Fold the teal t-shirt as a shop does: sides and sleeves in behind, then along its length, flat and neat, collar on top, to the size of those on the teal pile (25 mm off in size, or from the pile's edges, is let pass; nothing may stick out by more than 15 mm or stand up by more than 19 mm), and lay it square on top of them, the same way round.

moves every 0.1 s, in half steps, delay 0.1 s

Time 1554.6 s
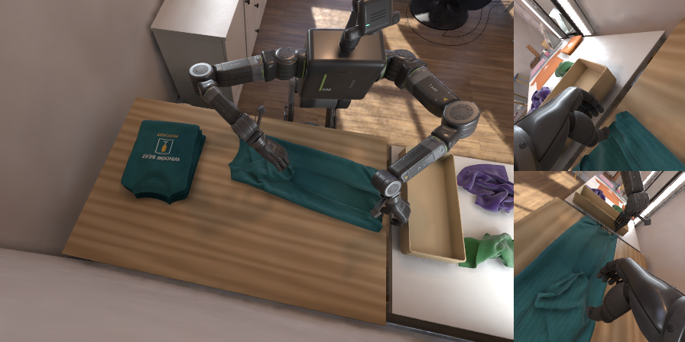C566 R514732364501600503593500463060t515509624i521584626m504584626r487584621l473587609e446695431 L624754312500600500417500555030t515476624i521431625m504431625r487430622l473428609e661679375

hold
hold
hold
L500498500
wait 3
L497482511
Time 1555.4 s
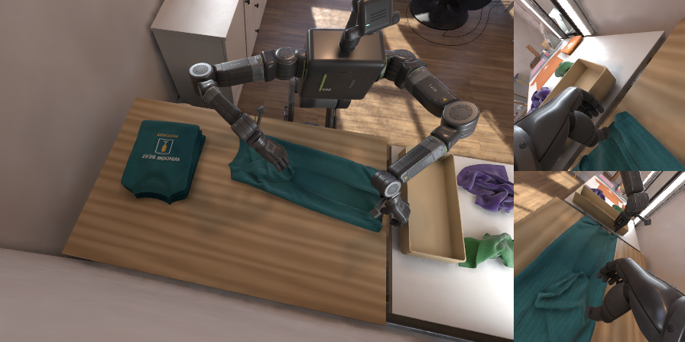C566 R514732365501600503593500463060t515509624i521584626m504584626r487584621l473587609e446695432 L624754312500600500417500555030t515476624i521431625m504431625r487430622l473428609e660679374

L491464521e501476506
L491454530e503466510
L493458538
L497468549
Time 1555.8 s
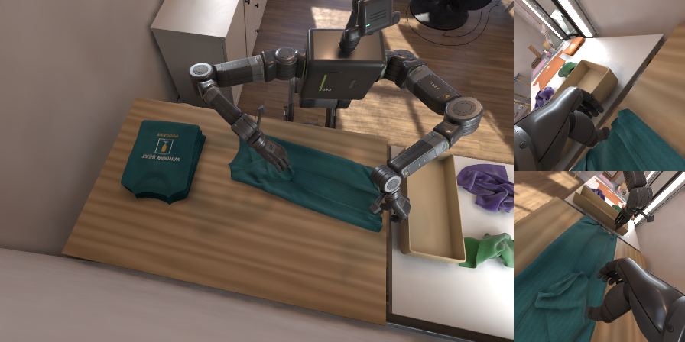C566 R514732365501600503593500463060t515509624i521584626m504584626r487584621l473587609e446695432 L622748315500600499417500555030t515476624i521431625m504431625r487430622l473428609e661675376

L502476560
L510484574501502502500
L513486584e536474526
L515490589502502499500e534478525
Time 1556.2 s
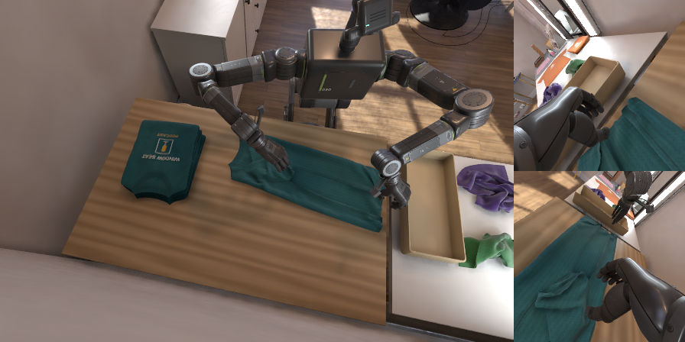C566 R514732364501600503593500463060t515509624i521584626m504584626r487584621l473587609e446695431 L622743328500600499417500556030t515476624i521431625m504431625r487430622l473428609e667670380

L516492586e533484523
L516498582502502499500
L518502577
L517506570
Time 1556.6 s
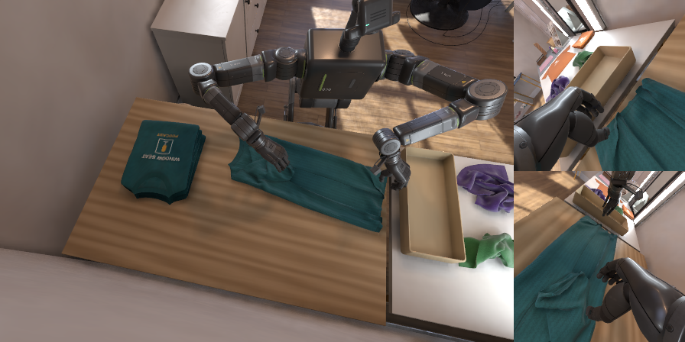C566 R514732365501600503593500463060t515509624i521584626m504584626r487584621l473587609e446695431 L626741348500600499418501557030t515476624i521431625m504431625r487430622l473428609e676666386

L514506561501502502500
L512508553
L511508542e509496509
L507504526e503494505
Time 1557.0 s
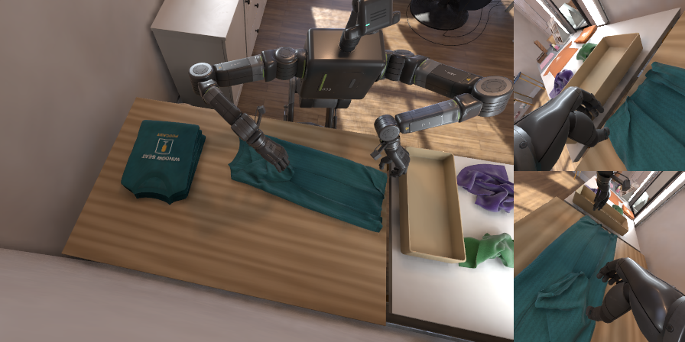C566 R514732365501600503593500463060t515509624i521584626m504584626r487584621l473587609e446695431 L628743359499600499418500558030t515476624i521431625m504431625r487430622l473428609e680667388

hold
hold
L503498501
R502502504500502500500t500503500i500498500m500497500r500497500l500498500
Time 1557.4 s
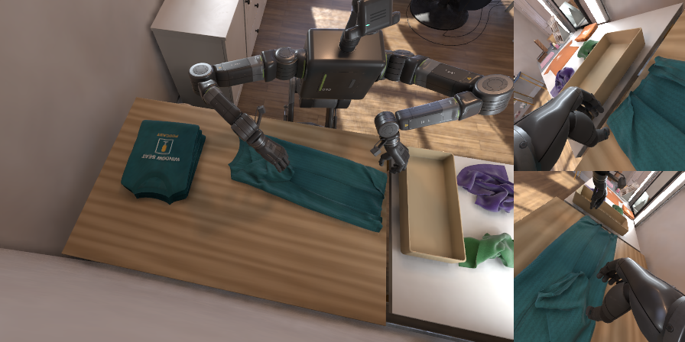C566 R514732365501600503593500463060t515509624i521584626m504584626r487584621l473587609e446695431 L629744362500600500418500558030t515476624i521431625m504431625r487430622l473428609e680666389

R499520514500510500500t500509500i500492500m500491500r500492500l500492500
R495542525500518500500t500512500i500488500m500488500r500489500l500489500
R495550530498522501500t500505500i500498500m500499500r500495500l500494500
R496548527498522501500t501516497i500492499m500496499r500495500l500495500
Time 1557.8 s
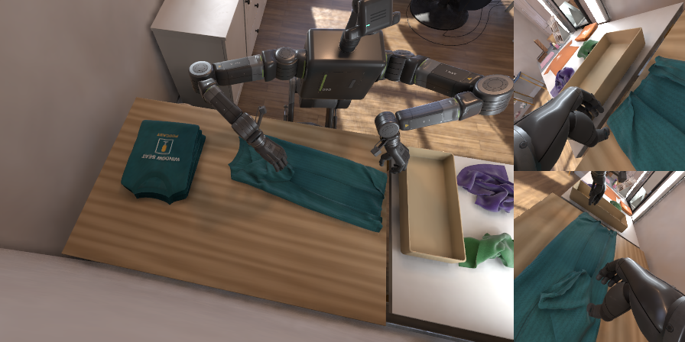C566 R514738368501600503589500454041t515518624i521575626m504574626r487576621l473577609e444697438 L629744362500600500418500558030t515476624i521431625m504431625r487430622l473428609e680666389

R498544522500522500500t500502500i500497500m500497500l500498500
R498544517500522500500t500506499i500494499m500496499
R501540511500518500500t501515497i500489498m500493499
R504540507500512500500t499497501i500501500m500499500
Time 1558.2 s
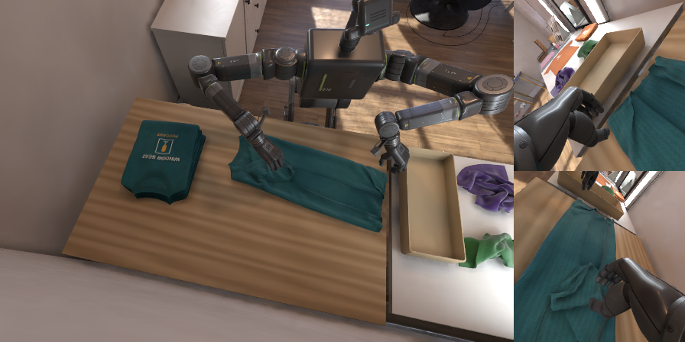C566 R513748372501600502580500440031t516525624i521570625m504572625r488572621l473575609e443698444 L629744362500600500418500558030t515476624i521431625m504431625r487430622l473428609e680666389

R505540504500510500500m500501501
R505538504500508500500t499489502i500506501
R505530504500506500500
R506522503500506500500
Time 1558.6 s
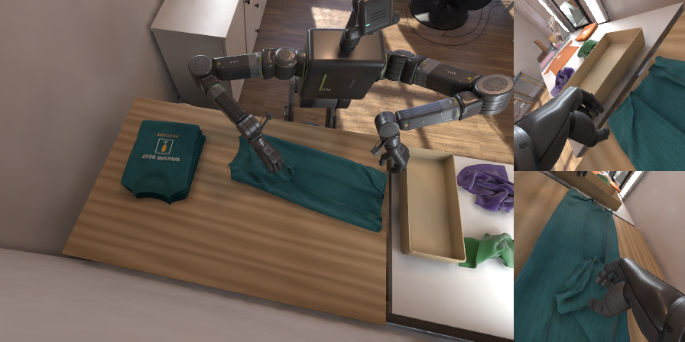C566 R513756373502600502576500435033t515523625i521571625m504571626r488572621l473575609e443699444 L629744362500600500418500558030t515476624i521431625m504431625r487430622l473428609e680666389

R509512504
R512504505
R516498509
R520498512
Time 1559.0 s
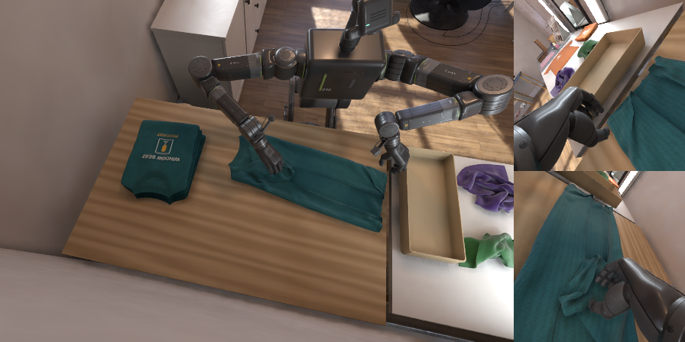C566 R515760373502600502575500433035t515522624i521571625m504572626r488572621l473575609e443700444 L629744362500600500418500558030t515476624i521431625m504431625r487430622l473428609e680666389

R520498512
R522498511
R522498511
R520498512
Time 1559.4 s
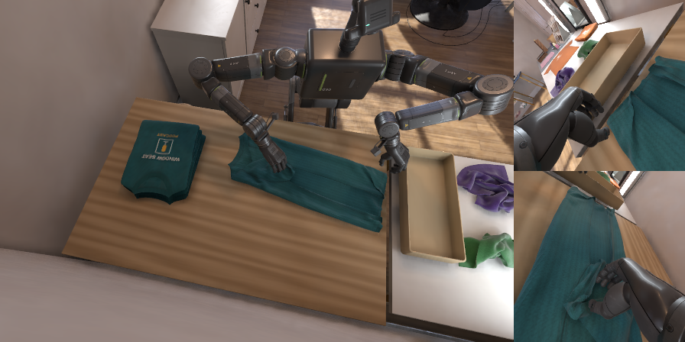C566 R519760375502600502575500433035t515522624i521571625m504572626r488572621l473575609e444700443 L629744362500600500418500558030t515476624i521431625m504431625r487430622l473428609e680666389

R519500510
R519500510
R520498512
R519498510
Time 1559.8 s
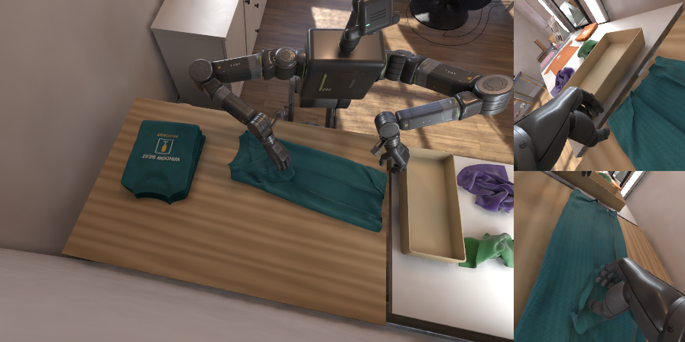C566 R523760378502600502575500433035t515522624i521571625m504572626r488572621l473575609e444700441 L629744362500600500418500558030t515476624i521431625m504431625r487430622l473428609e680666389

R519498510
R517498511
R517498511
R517498511
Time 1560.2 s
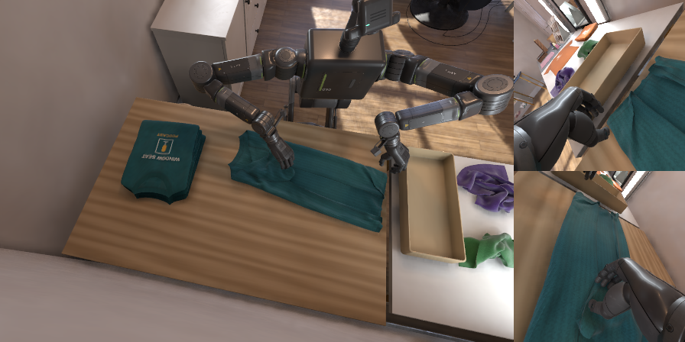C566 R527760380502600502575500433035t515522624i521571625m504572626r488572621l473575609e444701439 L629744362500600500418500558030t515476624i521431625m504431625r487430622l473428609e680666389

R515492508e500494491
R513484507
R509474504
R506468503
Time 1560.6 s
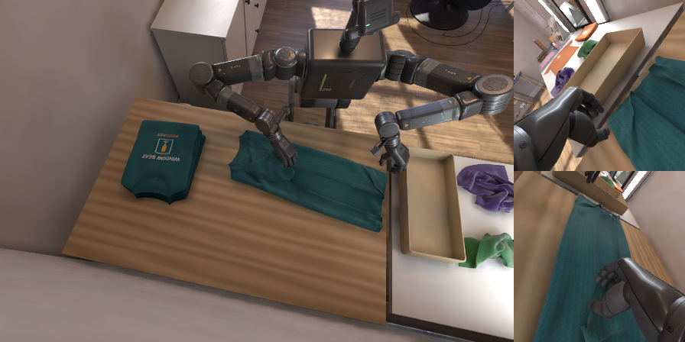C566 R530758381502600502575500433035t515522624i521571625m504572626r488572621l473575609e445700437 L629744362500600500418500558030t515476624i521431625m504431625r487430622l473428609e680666389

R499462498498496501500
R494458492500490500500
R484454483500486500500
R478450475500484500500
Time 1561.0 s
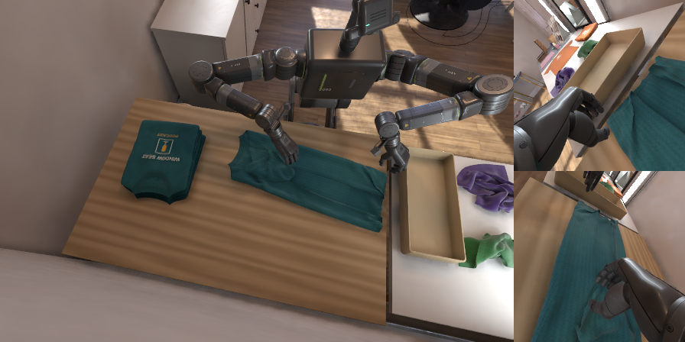C566 R529751381502600502577500436035t515522624i521571625m504572626r488572621l473575609e444699437 L629744362500600500418500558030t515476624i521431625m504431625r487430622l473428609e680666389

R472450469500484500500
R472452468500484500500
R472458468501484502500
R472462469501486502500
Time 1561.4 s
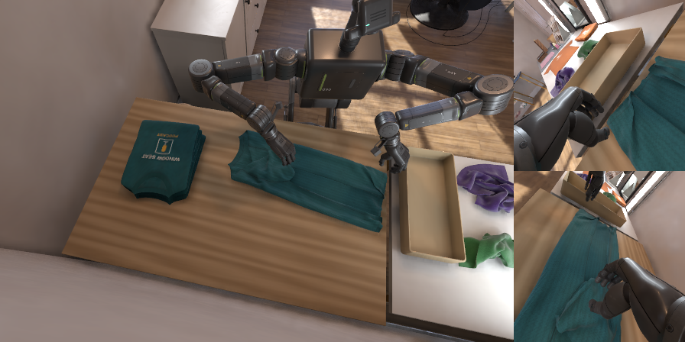C566 R524741375502600502584500445035t515522624i521571625m504572626r488572621l473575609e444697437 L629744362500600500418500558030t515476624i521431625m504431625r487430622l473428609e680666389

R476468472500486500500
R475472475500484500500
R475476475500482500500
R476480476498484501500
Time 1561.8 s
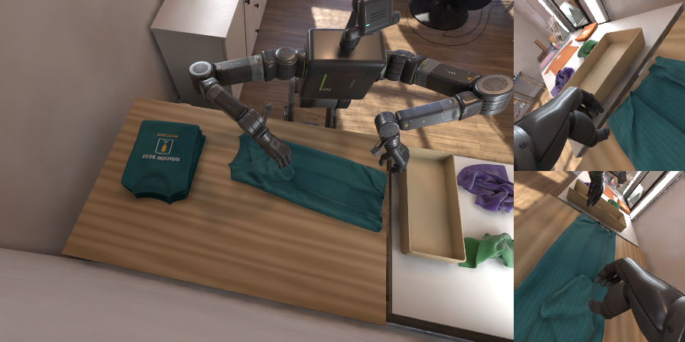C566 R517734367501600503590500457035t515522624i521571625m504572626r488572621l473575609e445696433 L629744362500600500418500558030t515476624i521431625m504431625r487430622l473428609e680666389

R486488487498490501500
R496496497
R501498502
hold
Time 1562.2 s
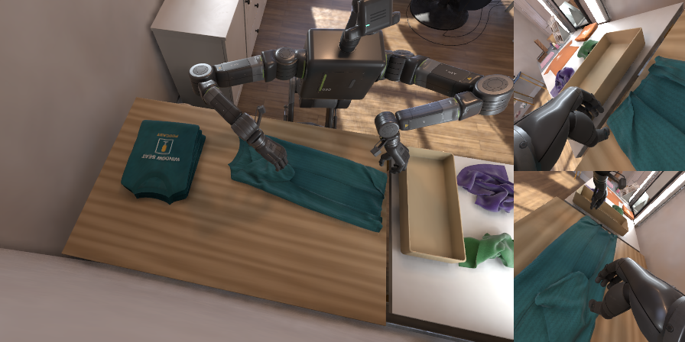C566 R514732365501600502593500463035t515522624i521571625m504572626r488572621l473575609e446696431 L629744362500600500418500558030t515476624i521431625m504431625r487430622l473428609e680666389

L501498502500502500500t500503500i500497500m500497500r500497500l500497500
L494500497500506500500t500509500i500491500m500491500r500491500l500492500
L486504491500512500500t500510500i500490500m500490500r500490500
L479506486500518500500t500507500l500494500
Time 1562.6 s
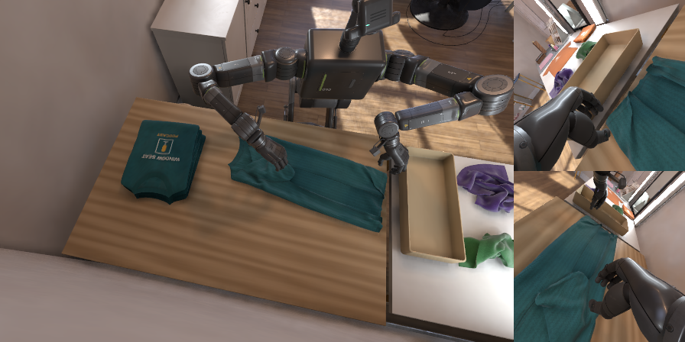C566 R514732365501600502593500463035t515522624i521571625m504572626r488572621l473575609e446696431 L628744361500600500420500560041t515481624i521425625m504425625r487425622l473423609e680666388

L477506483500522500500l500497500
L474506480498526501500
L471508479498526501500
L469508480500526500500
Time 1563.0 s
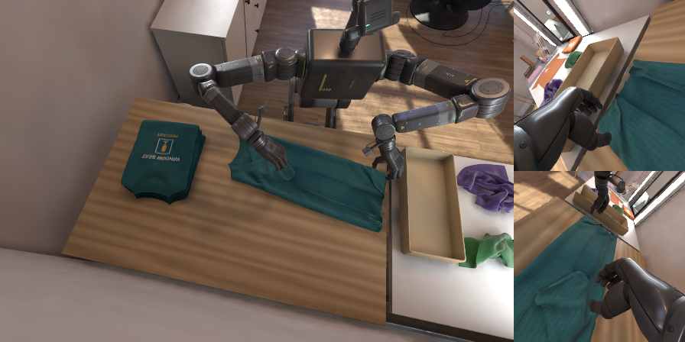C566 R514732365501600502593500463035t515522624i521571625m504572626r488572621l473575609e446696431 L622746357500600500432500573050t515485624i521420625m504420625r487420622l473419609e678667386

L471508479500526500500
L474506480498526501500
L475506482498524501500
L479504486500520500500
